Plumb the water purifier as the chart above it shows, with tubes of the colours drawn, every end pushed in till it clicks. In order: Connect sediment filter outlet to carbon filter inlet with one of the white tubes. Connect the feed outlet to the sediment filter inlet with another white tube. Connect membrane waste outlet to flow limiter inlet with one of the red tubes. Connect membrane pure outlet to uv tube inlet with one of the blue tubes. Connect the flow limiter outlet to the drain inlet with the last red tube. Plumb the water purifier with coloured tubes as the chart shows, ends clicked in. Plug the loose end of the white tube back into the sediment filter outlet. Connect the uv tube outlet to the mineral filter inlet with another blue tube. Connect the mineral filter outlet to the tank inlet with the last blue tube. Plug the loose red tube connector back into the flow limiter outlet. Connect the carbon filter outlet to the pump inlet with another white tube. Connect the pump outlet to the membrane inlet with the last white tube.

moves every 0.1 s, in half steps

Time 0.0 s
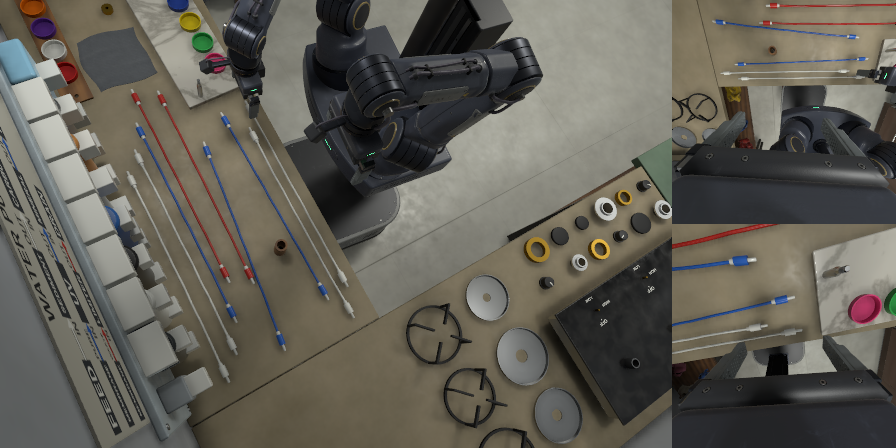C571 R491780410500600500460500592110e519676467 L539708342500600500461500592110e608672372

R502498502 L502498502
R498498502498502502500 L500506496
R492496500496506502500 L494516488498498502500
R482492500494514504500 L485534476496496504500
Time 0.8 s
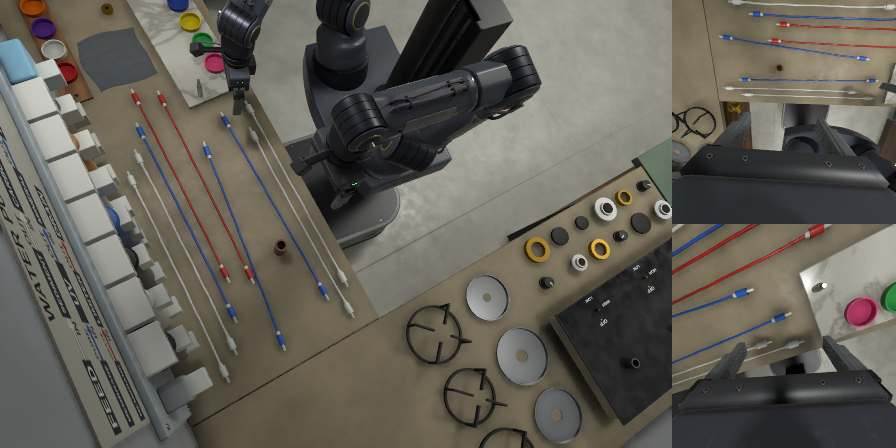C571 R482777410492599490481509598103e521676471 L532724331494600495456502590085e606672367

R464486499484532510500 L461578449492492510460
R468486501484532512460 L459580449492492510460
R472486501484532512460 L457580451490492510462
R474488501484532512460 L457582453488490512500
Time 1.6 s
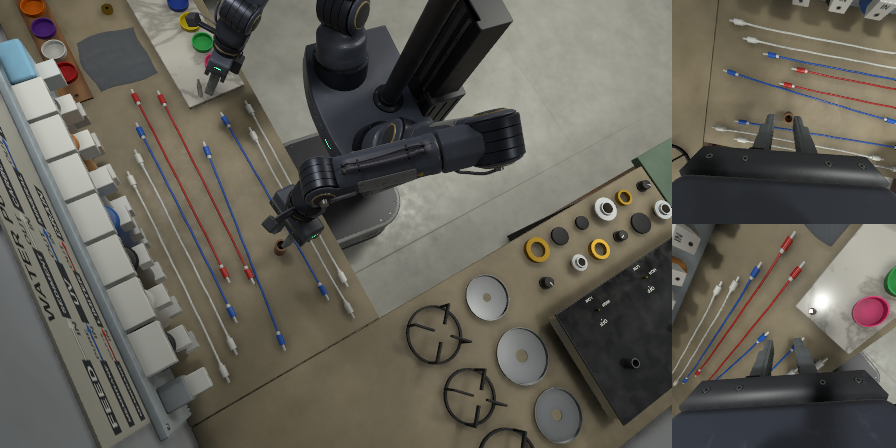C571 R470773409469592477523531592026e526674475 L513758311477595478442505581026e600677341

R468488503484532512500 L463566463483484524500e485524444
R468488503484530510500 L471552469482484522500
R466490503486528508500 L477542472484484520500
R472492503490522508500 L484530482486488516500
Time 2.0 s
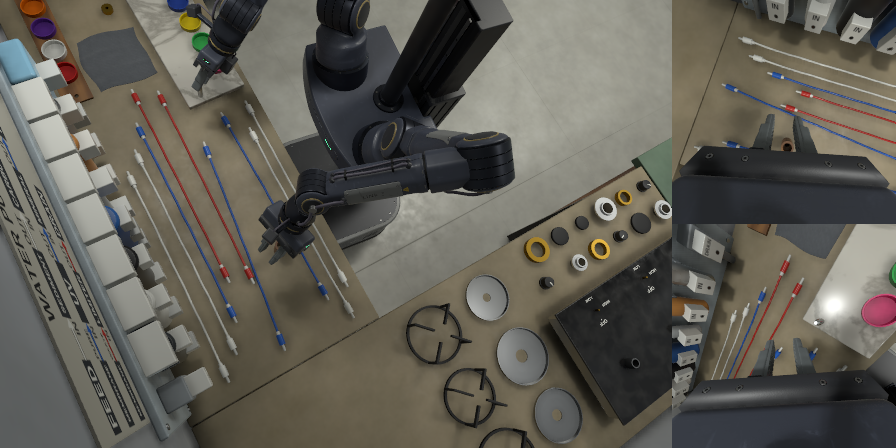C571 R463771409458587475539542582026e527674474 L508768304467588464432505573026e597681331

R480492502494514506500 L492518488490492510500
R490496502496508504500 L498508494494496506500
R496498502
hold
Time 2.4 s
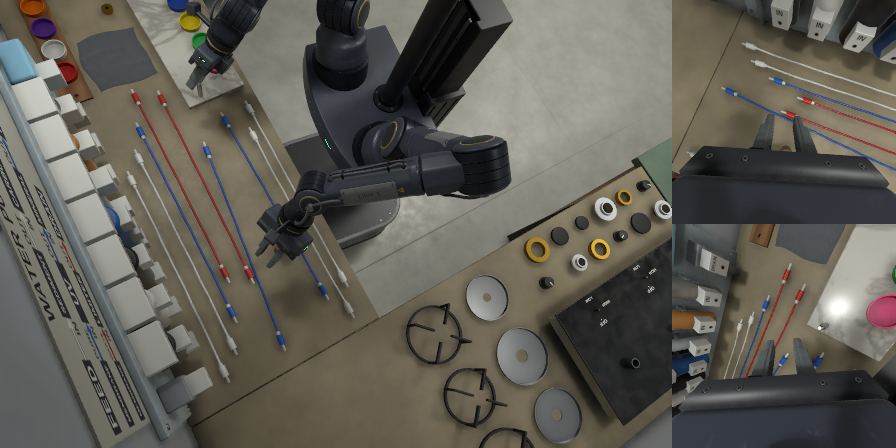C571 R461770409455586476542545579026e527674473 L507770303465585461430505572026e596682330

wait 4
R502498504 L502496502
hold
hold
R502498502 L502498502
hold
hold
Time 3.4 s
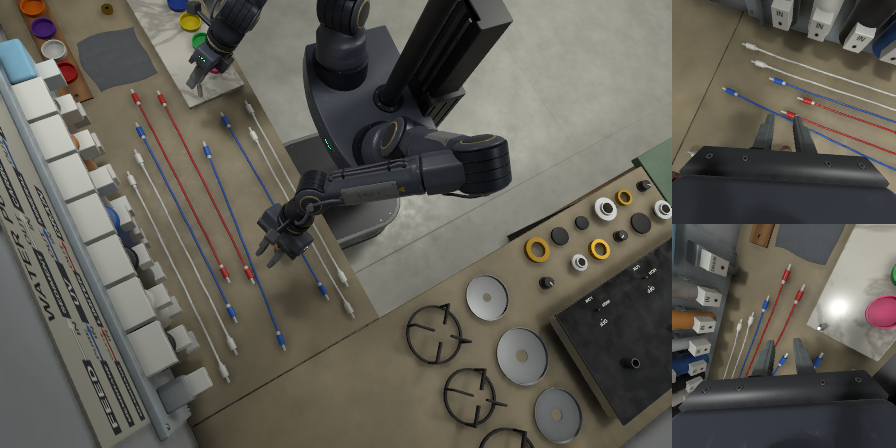C571 R461770410455586476542544579026e528674473 L507770303465585461430505572026e596682330

B499505504
B496518515
B493533527
B490542534
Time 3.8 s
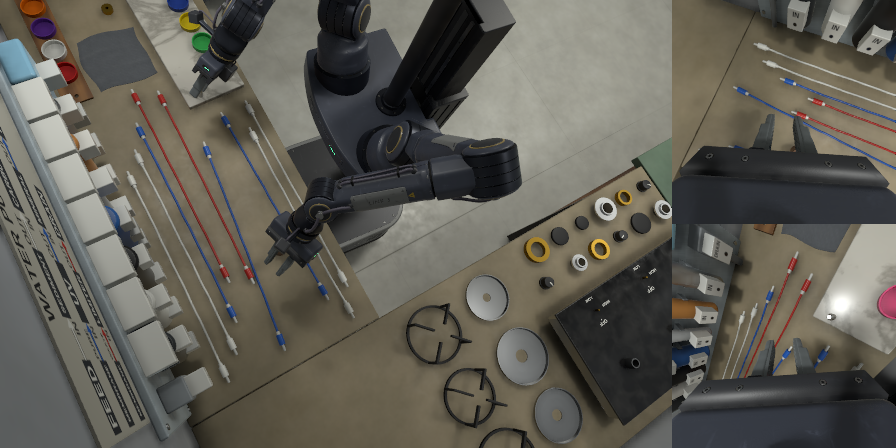C571 R465770401456586474539545581026e530674466 L515770296467585459428505569026e603682325

B491539531
B494526521
L496496508500500500500
hold
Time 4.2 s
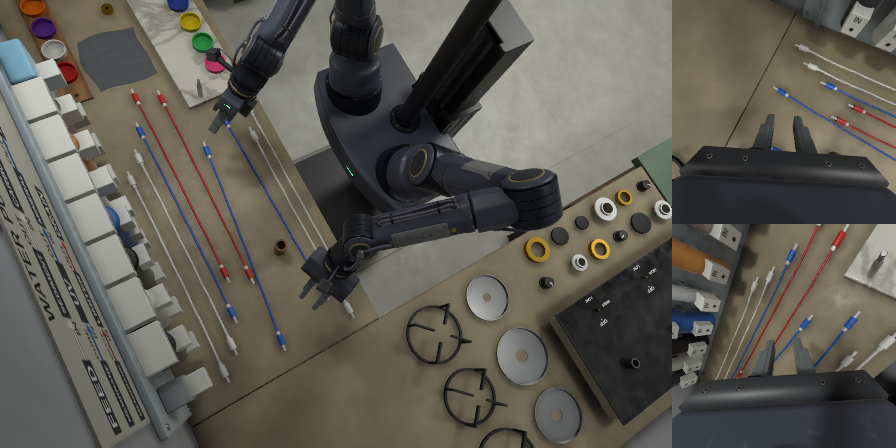C571 R475770382457586472533544583026e534674452 L531770280469585458423504564026e617682317

hold
hold
hold
hold
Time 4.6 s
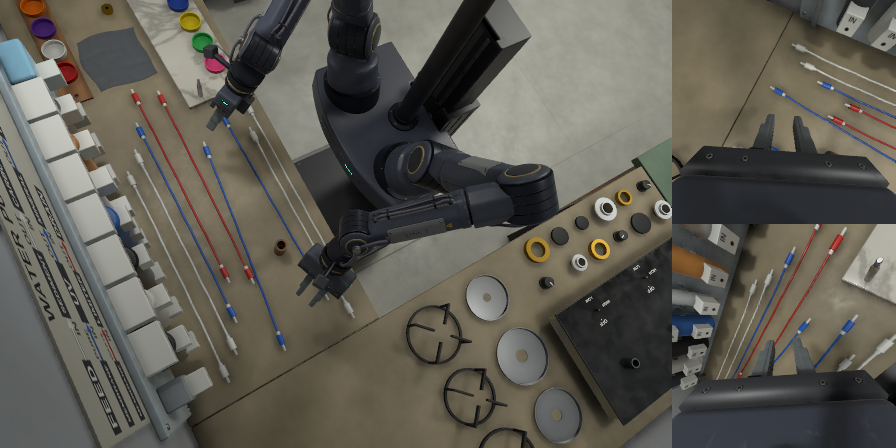C571 R474770383457586471533545583026e534674453 L530770282469585457423504564026e616682317

hold
hold
R494504492498504502500 L490504496
R484512480496508502500 L476512489
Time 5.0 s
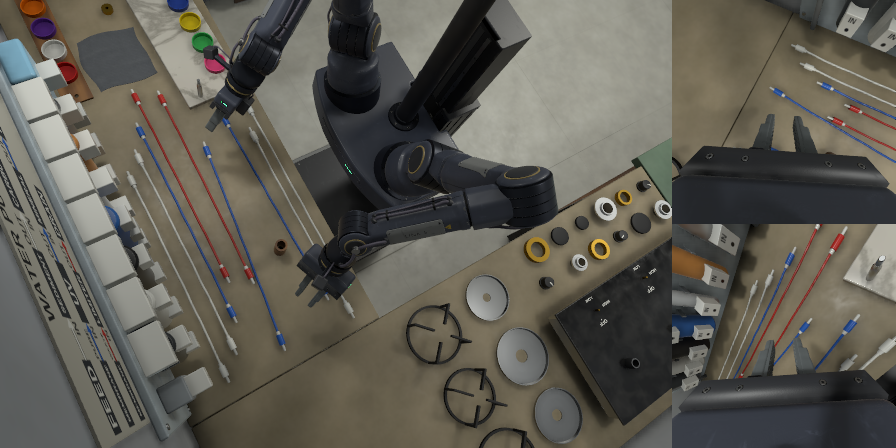C571 R473771382456585471535545582026e534674452 L529770281469585457423504564026e616683316

R465522463492516504500 L453526477
R451530449486524506500 L435534469498500502500
R443540439484528508500 L421542464496496504500
R439544435484528508500 L415544462492492508500e425562436
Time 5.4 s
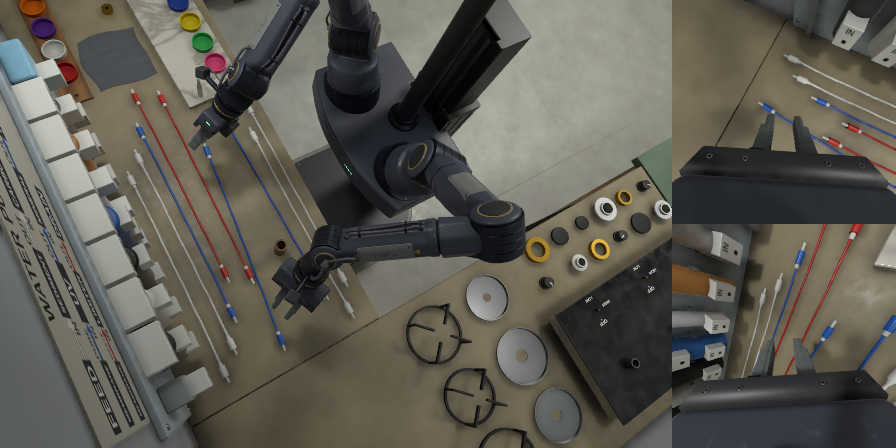C571 R463778371448581472545553571026e531675434 L515778274469584456422504563026e605692303

R434546433486526508500 L413546462488490512500e419564446
R432548431486524508500 L413546460484486516500e415564456
R431548436488520508500 L415546460484486516500e415564466
R431548438492514506500 L417548460484488516500e417568472
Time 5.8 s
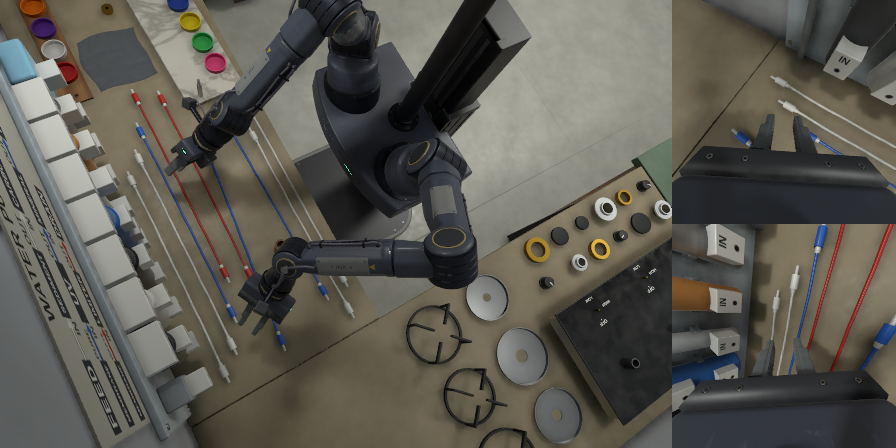C571 R449788357440576474553561559026e529686407 L497788266465576445417502555026e589705294

R433542443494510504500 L425546462486490512500e426568480
R439534451494508502500 L437540465490494510500
R457522465496506502500 L457530475494496506500
R472512479496504502500 L474518485
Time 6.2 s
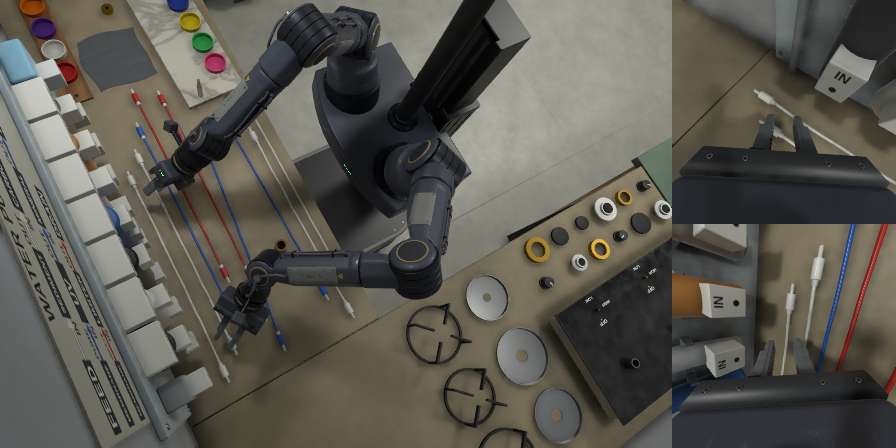C571 R438795348438574476555564554026e521697397 L486797259464571440414500551026e576716290

R490502492 L490506494
hold
R500498502500500500500
hold
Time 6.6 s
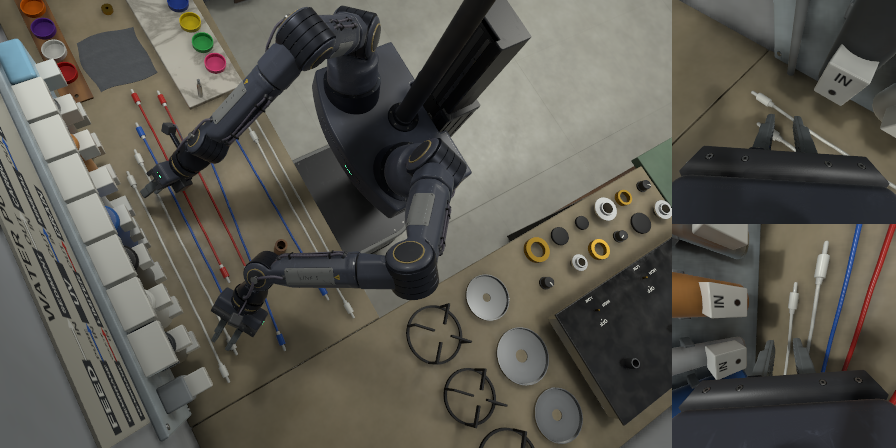C571 R437795347437574475555564554026e520699396 L485797258464571439414500551026e575718290

hold
hold
R490508494 L490508494
R476518487 L476518487
R460528481 L462526479
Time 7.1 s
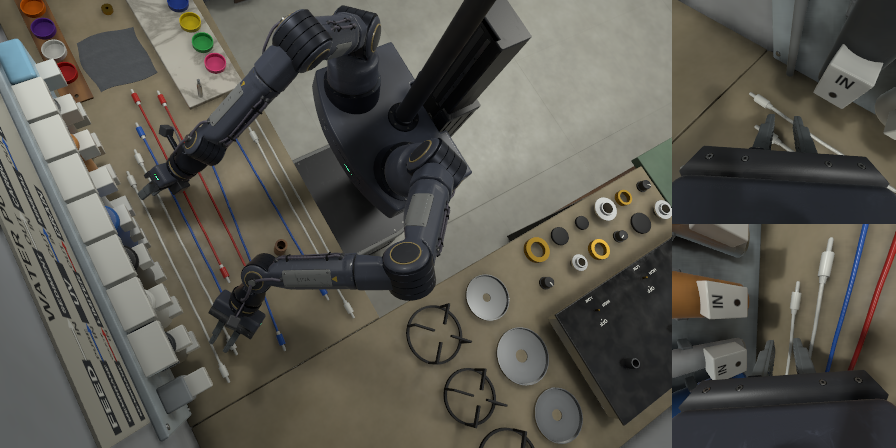C571 R434797345437574475555564554026e518701396 L483799257464571439414500551026e573720290

R456528479 L457526477
R462520481 L464518481
R474510485 L474510487
R486508492 L486508494
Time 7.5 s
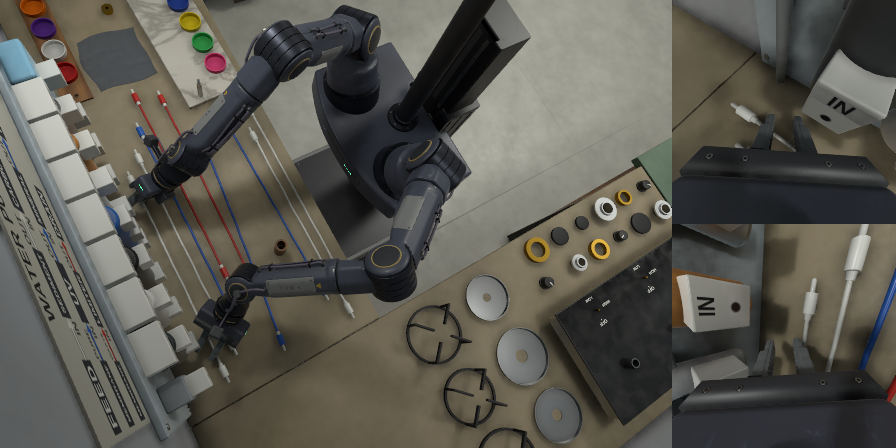C571 R426802341438574476555564554026e510708395 L475804252464571439414500551026e567727290

R496510500 L496510498
R510510510 L512508508
R524504515 L524502515
R536500521 L541498523e524486491
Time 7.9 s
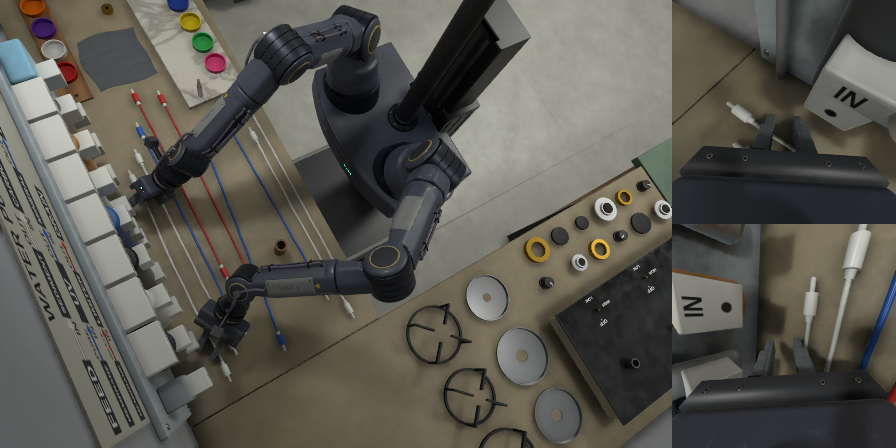C571 R427803342437574475555564554026e512709393 L476806253464571439414500551026e567727290

R543498523 L545496527
R530492517 L532492519
R514484510502500500506 L514482510500498500503
R500468506506502498500e483480530 L504466504500490500500
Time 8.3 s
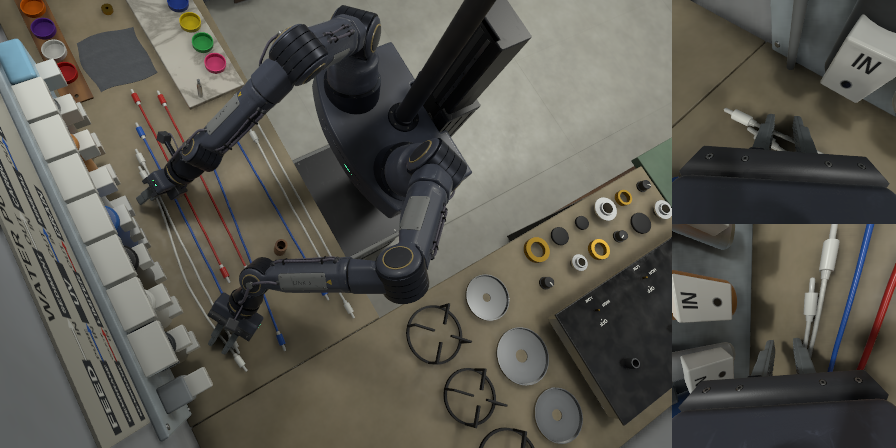C571 R433802345437574475555564554026e518705392 L483805256464571439414500551026e572723289

R500456504512504496500e475478543 L502452502502482502500
R500452512520506494500 L508452502502474502500
R504464520528508491500 L518462498504466502500
R501478526532508491500 L524474493504462502500
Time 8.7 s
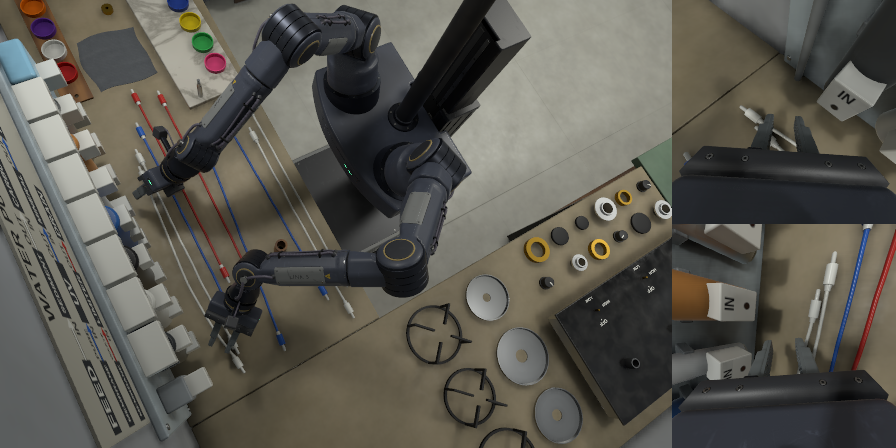C571 R433794347440579488559554559032e514701399 L484796256474571435406498535029e570719292

R497488528532508491500 L526482487504462504500
R495492530532508491500 L526488487502462502500
R495492530530508491500 L524488487502462502500
R497494526530508491500 L522488490504460502500
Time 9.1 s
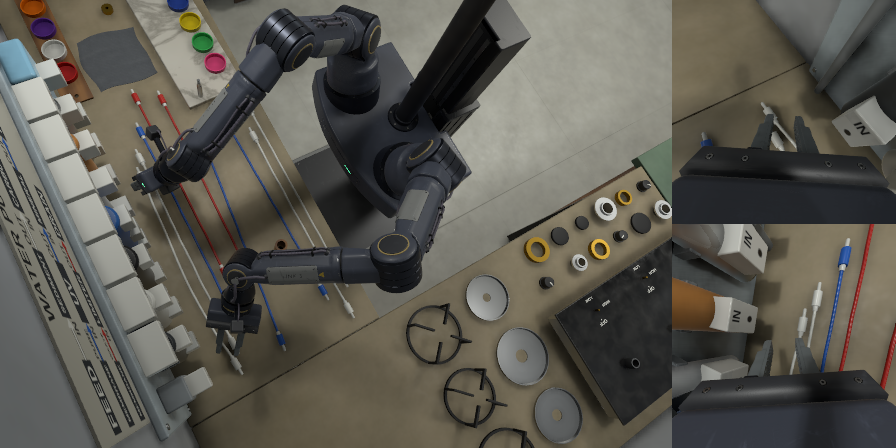C571 R432792352445583509566536566032e511704398 L489793253491573432400496509029e567719294

R495494526532508491500 L522488490504460504500e478516504
R497494524532508491500 L520490490504462502500e478520502
R497494524530508491500 L520490490502462502500e476520505
R497494524530508491500 L518490492502462502500
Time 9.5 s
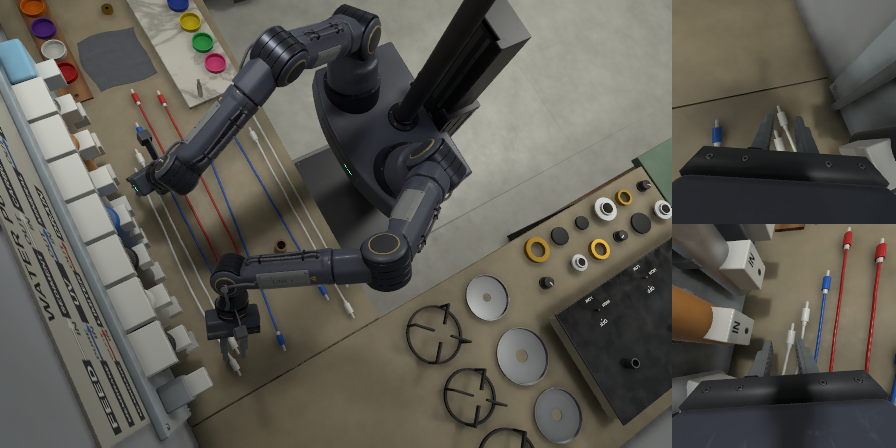C571 R431791357451582531571517568032e508712393 L493791251508575434402494481029e563722295

R497494524530508493500 L518490492502464504500
R496494520526508493500 L516490494504470502500
R498496514518506496500 L512492496502478502500
R500498510510502498500 L506496500500488500500
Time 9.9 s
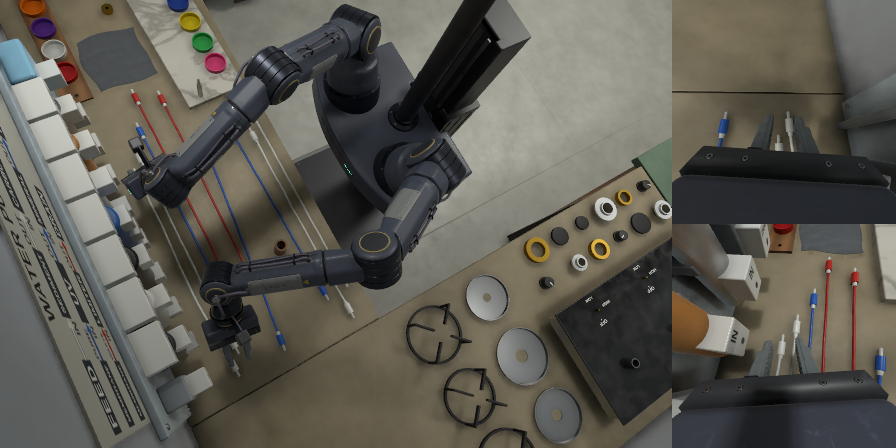C571 R430790360457577547575501566032e506721389 L496790249521576439409493460029e559724296

hold
L502498502500500500500
hold
hold
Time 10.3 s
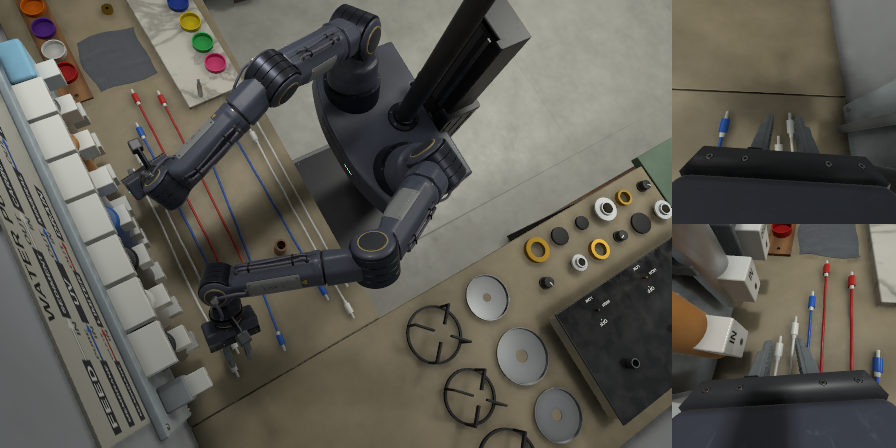C571 R431790361457576549575500566032e506722388 L496790249522576439409493458029e559725296

hold
hold
hold
hold
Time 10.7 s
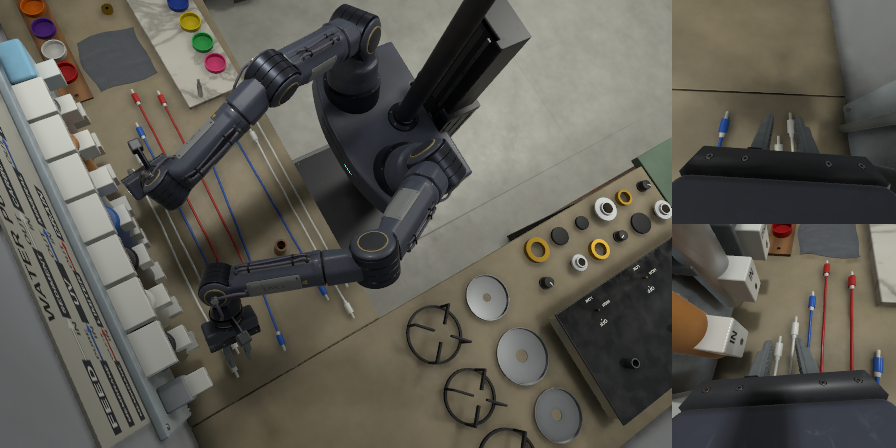C571 R430790361457576548575500566032e506722388 L496790249522576439409493458029e559725296

hold
hold
hold
hold
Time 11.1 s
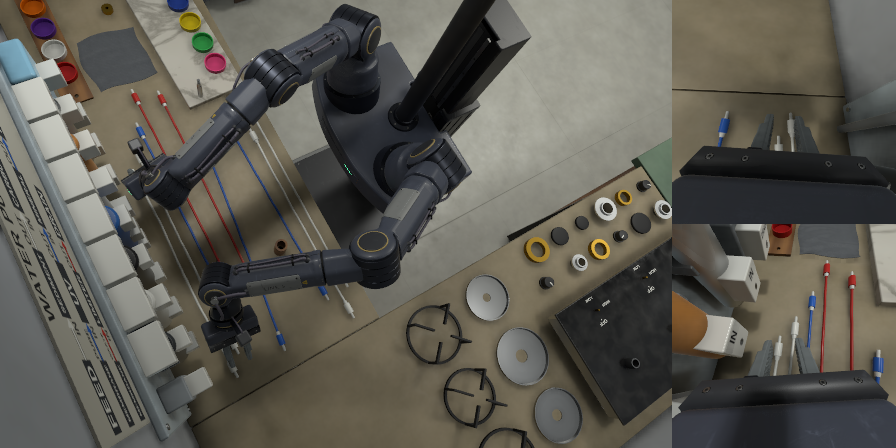C571 R430790361457576548575500566032e506722388 L496790249522576439409493459029e559725296

hold
hold
hold
hold
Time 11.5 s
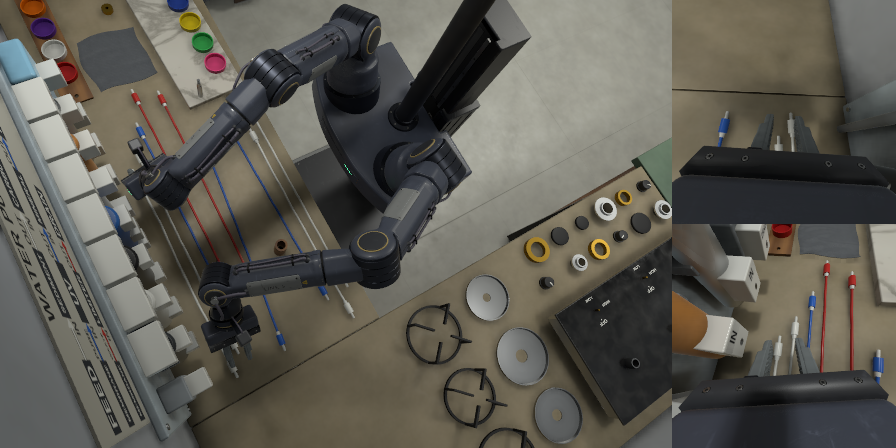C571 R430790361457576548575500566032e506722388 L496790249522576439409493459029e559725296

hold
hold
hold
hold
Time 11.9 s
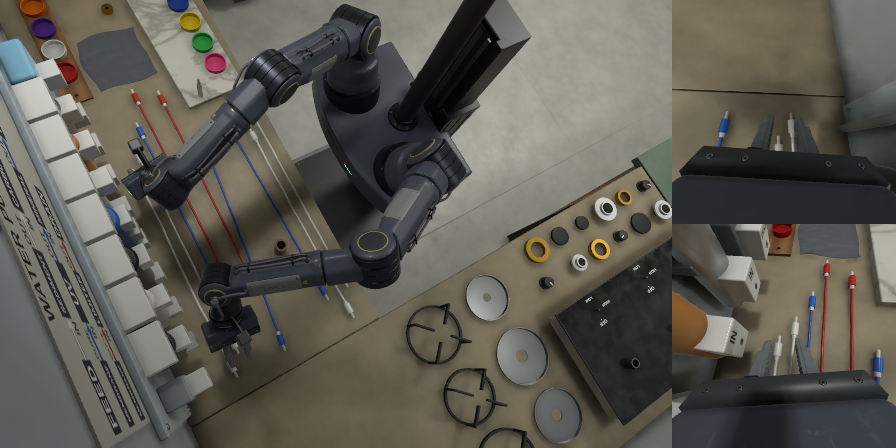C571 R430790361457576548575500566032e506722388 L496790249522576439409493459029e559725296

R498508500498498502500 L496506500500504502500
R492520498496496502500 L490518496498508504500
R486536494494494504500 L482536490498514504500
R482548492494492506500 L476548487496518506500
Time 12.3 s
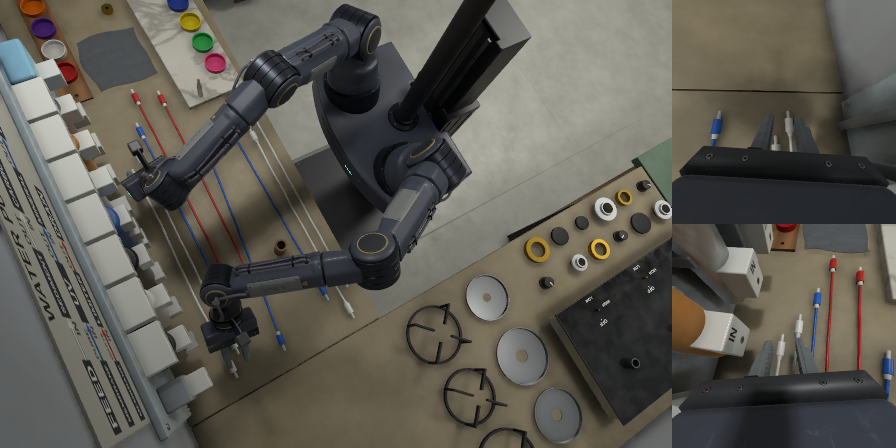C571 R429794360455577546573503568032e506723388 L494794248517576438407491463029e559726295

R484552494494492506500 L478550488498516506500
R488544496496494504500 L484544494498512504500
R492532498 L492532498e496528494
R496522498 L498522502
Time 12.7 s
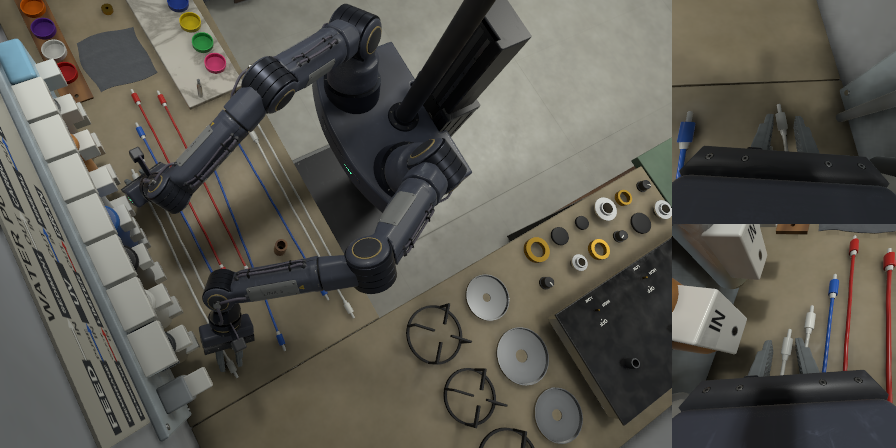C571 R426802359451576542570507571032e505728387 L491802246510576436405488471029e558731294

R498516500500500500500 L500514500
R498512500 L500506502
hold
R500502502
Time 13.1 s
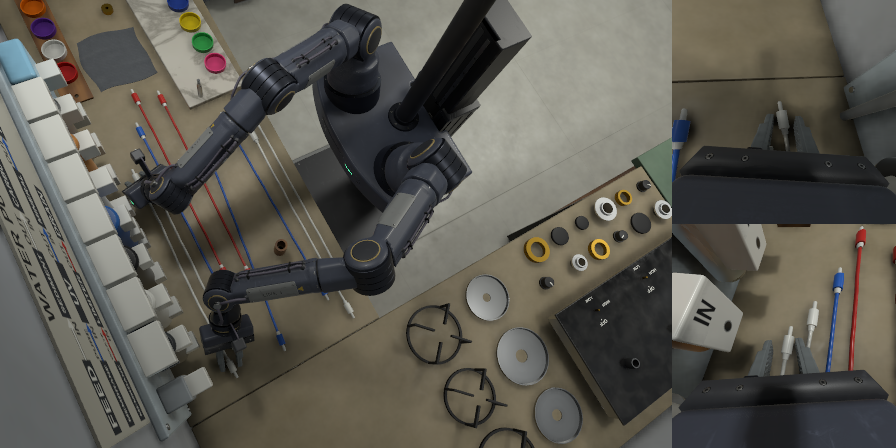C571 R426805358450577540570508571032e505728387 L491805246510576436405488472029e558733294

hold
R500500504504502498468 L500498502500500500471
hold
L500498502
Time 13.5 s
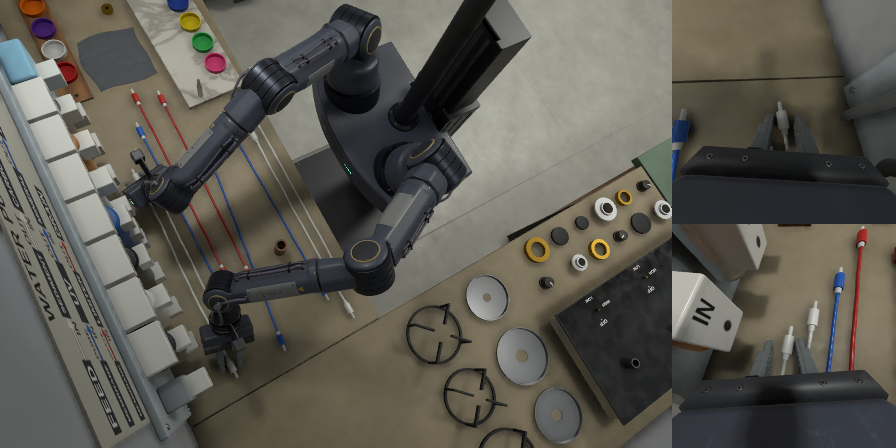C571 R426805358450576540569508572023e505728387 L491805245510576436405488472029e558733294

hold
hold
hold
hold
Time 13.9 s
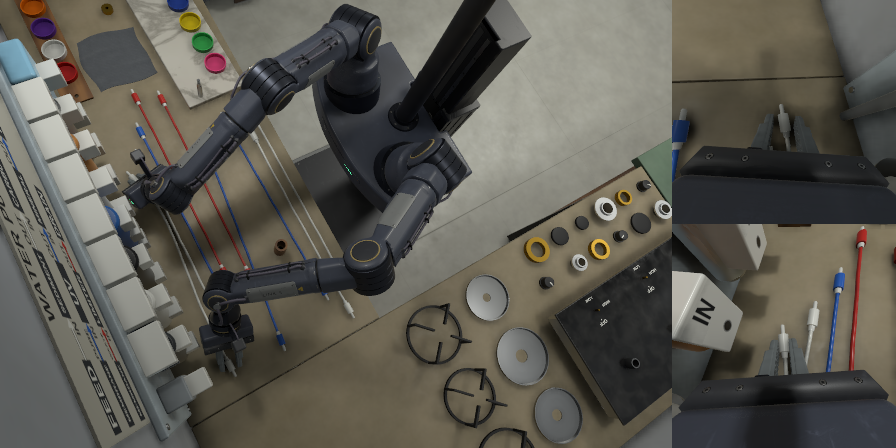C571 R426805358450576540569508572014e505728387 L491805245510576436405488472026e558733294

hold
R500500502
hold
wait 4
L500498500500500500510
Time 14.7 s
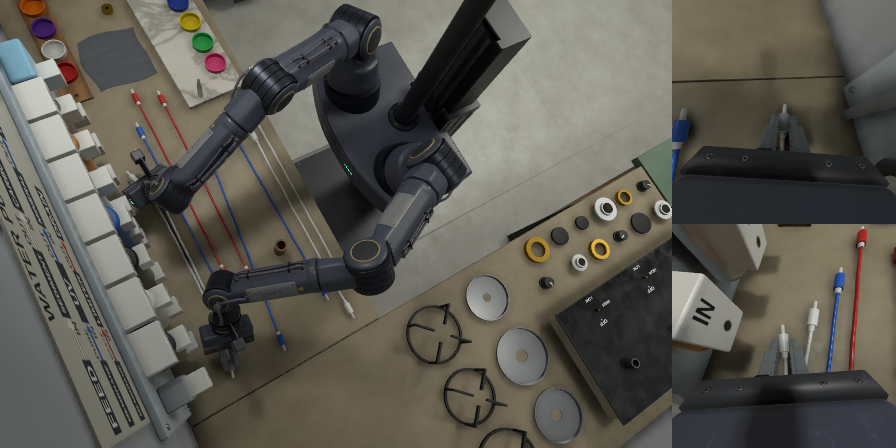C571 R426805358450576540569508572014e505728387 L491805246510576436405488472014e558733294

L500498500500500500508
hold
hold
L504500504500500498500
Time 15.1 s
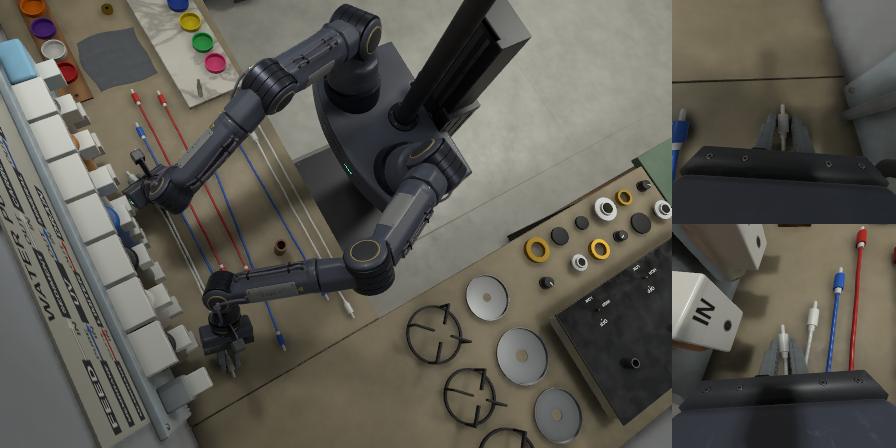C571 R426805358450576540569508572014e505728387 L491805245510576436405488471022e558733294

L506500504502500492500
L508502504504500488500
L508502504504500486500
L508502504504500488500
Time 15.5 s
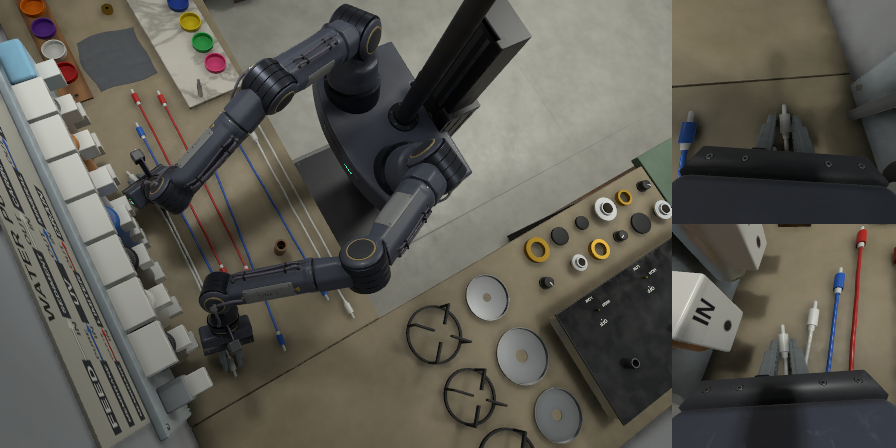C571 R426805358449576540569508572014e505728387 L492806246516576438404497471022e556734295

hold
L502498502
hold
L502498502500500500478
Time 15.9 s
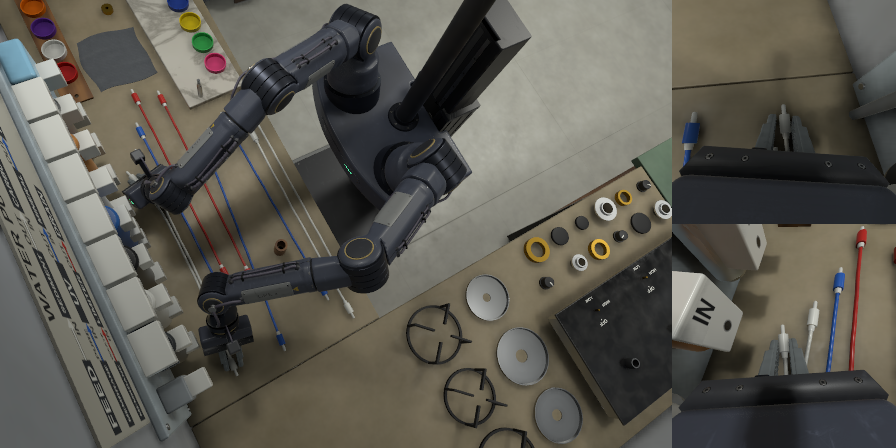C571 R426805358449576540569508572014e505728387 L492806246517577438404498471022e555735295

hold
hold
hold
hold
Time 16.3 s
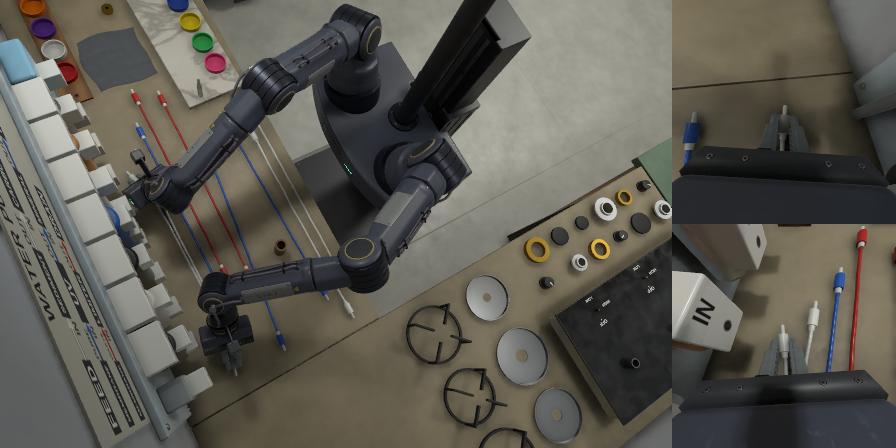C571 R426805358450576540569508572014e505728387 L493806246517577438404499471014e555735295

hold
hold
hold
hold
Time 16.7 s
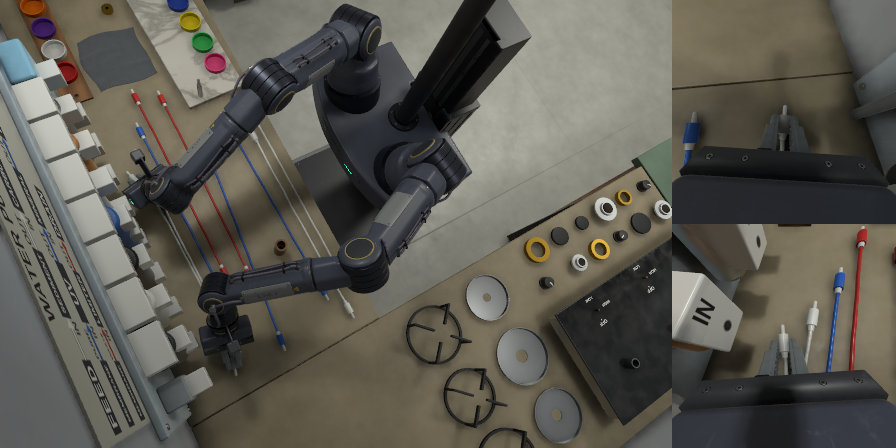C571 R426805358449576540569508572014e505728387 L493806246517577438404498471013e555735295

hold
R504484502502500498500 L502488502500502500500
R506464500500498498500 L504478504498506500500
R510432494494488500500 L508470506498516500500
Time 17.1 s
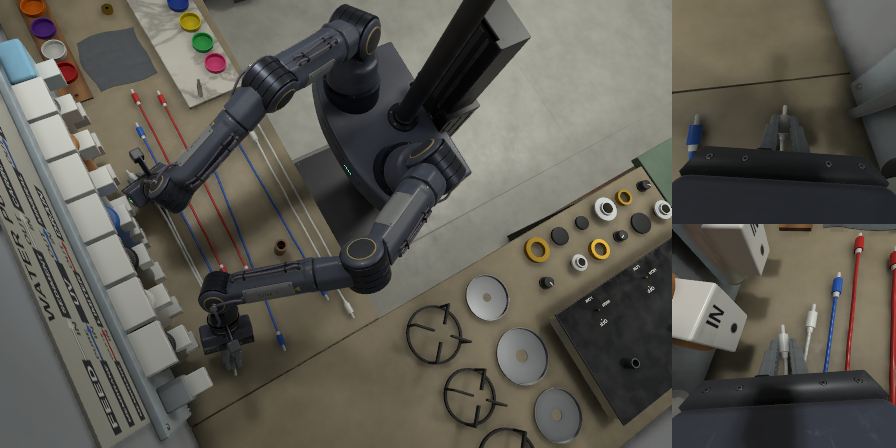C571 R426802358449577539568508573014e505726387 L493804246516576437403498474013e556733295

R514406484488480502500 L508466506498524498500
R522400478484472502500 L506470506500530498500
R523400467482468502500e523410551 L502476506500536498500
R527408463482466502500e521422554 L500482506500538498500
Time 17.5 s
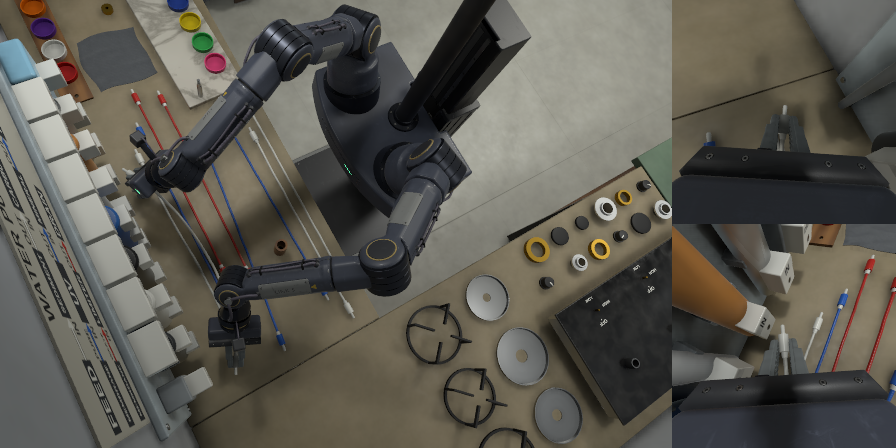C571 R430782352442579520552518584014e511707395 L494798247502576435400500497013e564725293

R531412457480464502500 L500484506498540496500
R541420449480464502500 L498484506498540496500e540482487
R547422441480464502500 L500484506498540498500
R555426433482466502500 L498486508500540498500
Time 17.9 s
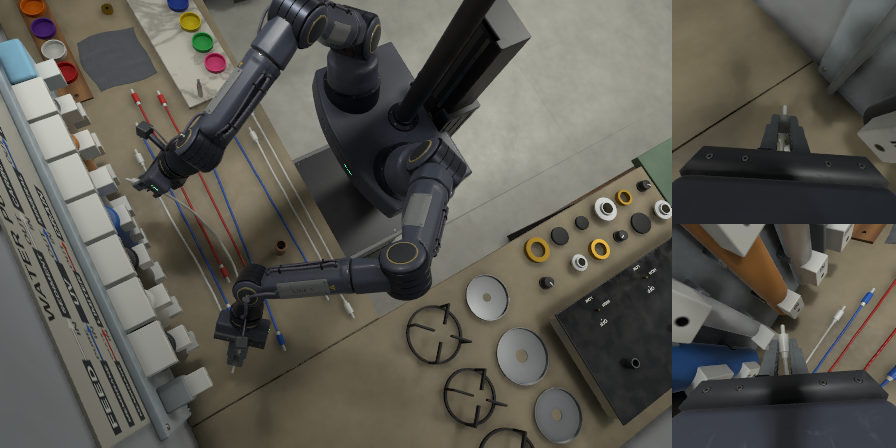C571 R438765341439579493529530591014e516694405 L493796248485575436403502525013e572720290

R558430429480464502500 L498486510500540498500
R562440427480464500500 L496486512498538496500
R564444423480464502500 L496486512498538496500
R566450419482466502500 L496484514498538498500
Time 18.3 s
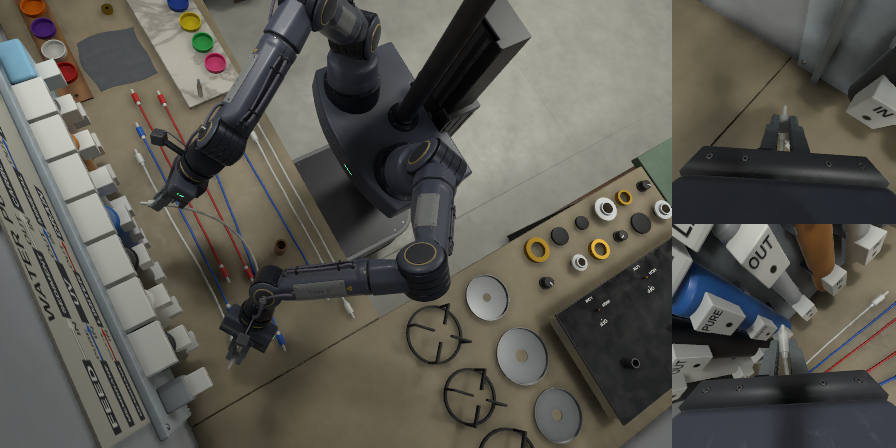C571 R451753325442575468506543590014e520688410 L492793250470575441414505550013e580716289

R568454416482464502500 L498484518500538498500
R566458417480464502500 L497482526500538498500e534490495
R564462419480466502500 L495480536500536496500e530490497
R562470417480466502500 L493476548498536498500e526486501
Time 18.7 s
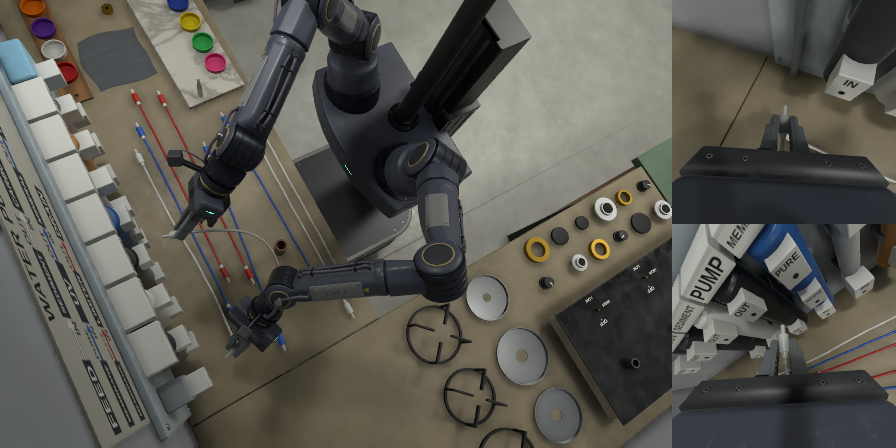C571 R464745307452569446484554583014e521688411 L491790255458576451430507571013e587713289

R562474417480464502500 L491474558498534498500e522482506
R560480419482466500500 L489476566500534498500
R556486427484470500500 L487478566500530496500
R543490445488478502500 L491484552500522498500
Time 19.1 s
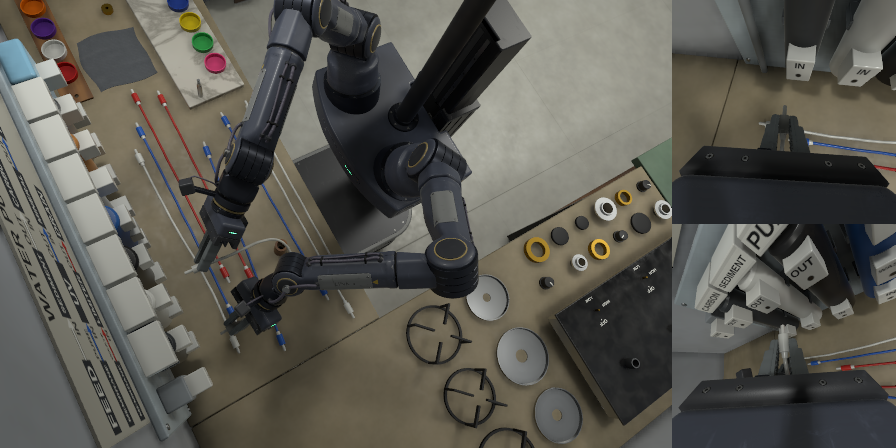C571 R476742291465561429466562570014e518691408 L489785268449576461447508585013e591709290

R531494465490486502500 L493488536500512500500
R518496484 L496494520500506500500
hold
hold
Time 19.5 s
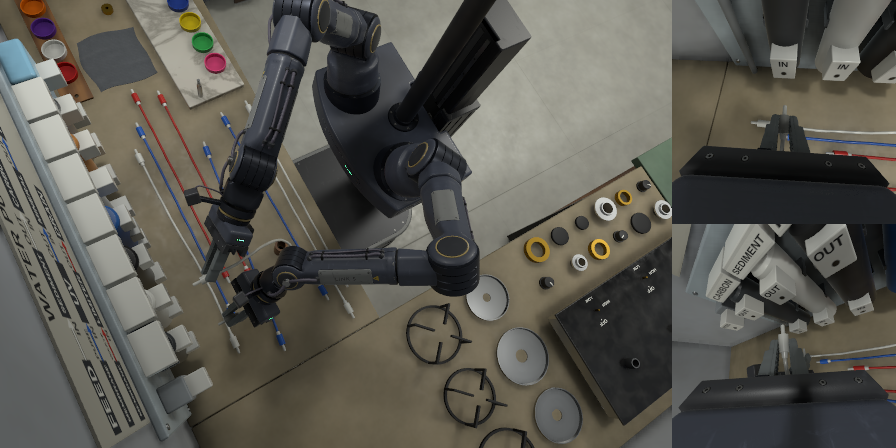C571 R479742287468558426462564567014e517693406 L488785271447576463451508587013e591708291

hold
L502498502
R502498504
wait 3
R494498500 L494498498
R486496498500498498500 L486496490
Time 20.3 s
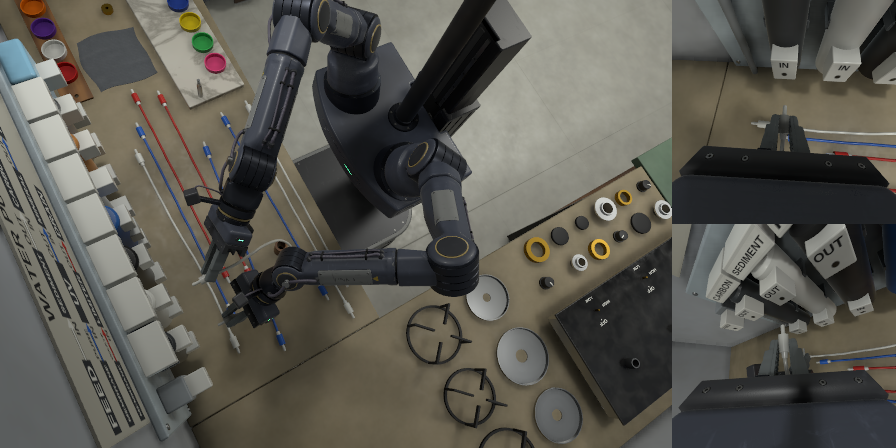C571 R479742287468558426462564567014e517693406 L488785270447576463451508587013e591708291

R476496495 L474496481
R466496491500498498500 L463496475
R464496487 L459496475500502498500
R464496487 L461496475e470534489
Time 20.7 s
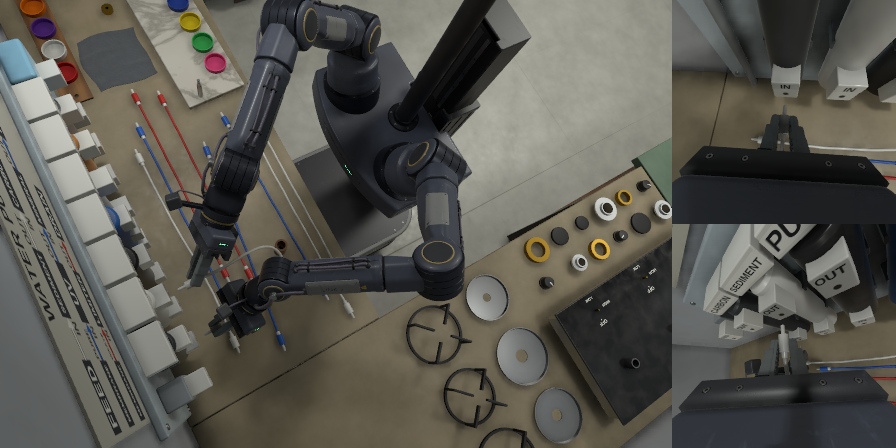C571 R471741284470559426462564567014e512698404 L480784265448577464452509587013e586712289

R470496489500500500500 L468494481498500500500
R472498489 L472496485498500502500
R476496489 L474496489498500504500
R476498491498502502500 L476496487
